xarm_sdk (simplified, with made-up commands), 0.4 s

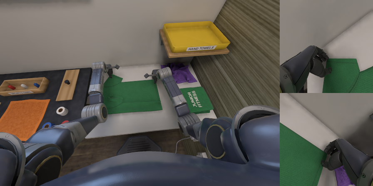R 589 -178 832, 0 0 -100, 100 0 0, 31, tips 15 24 124, 21 69 125, 4 70 125, -13 70 122, -28 72 109. L 685 177 832, 0 0 -100, -100 0 0, 31, tips 15 -24 124, 21 -69 126, 4 -70 125, -12 -69 122, -28 -72 109. Base. Head -6 60. Camera 101 -7 1496, 49 -5 -87, -11 -99 0
right.set_servo_cartesian([588.8, -177.9, 832.5, 180.0, 0.3, 90.2])
right.set_gripper_position(271)
right.move_thumb(14.9, 24.0, 124.3)
right.move_index(21.0, 69.3, 125.1)
right.move_middle(3.5, 69.8, 125.2)
right.move_ring(-12.7, 70.1, 121.8)
right.move_little(-27.6, 71.8, 108.8)
left.set_servo_cartesian([684.6, 176.6, 831.7, -180.0, -0.2, -90.1])
left.set_gripper_position(270)
left.move_thumb(15.4, -23.9, 124.4)
left.move_index(20.7, -69.3, 125.7)
left.move_middle(4.2, -69.5, 125.2)
left.move_ring(-12.3, -69.5, 122.0)
left.move_little(-27.6, -72.2, 109.0)
base.move(0.0, 0.0, 0.0)
head.move(-6.1, 60.0)

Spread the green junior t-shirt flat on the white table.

right.set_servo_cartesian([591.1, -178.2, 814.8, 180.0, 0.3, 90.2])
right.set_gripper_position(272)
right.move_thumb(15.2, 23.3, 124.8)
right.move_ring(-12.6, 69.8, 121.2)
right.move_little(-27.5, 71.8, 108.8)
left.set_servo_cartesian([686.2, 176.4, 814.2, -180.0, -0.1, -90.1])
left.set_gripper_position(274)
left.move_thumb(15.2, -23.3, 124.0)
left.move_index(20.7, -69.5, 125.7)
left.move_middle(4.4, -70.2, 125.0)
left.move_ring(-12.4, -69.5, 121.7)
left.move_little(-27.5, -72.3, 108.9)
base.move(0.2, 0.0, 0.0)
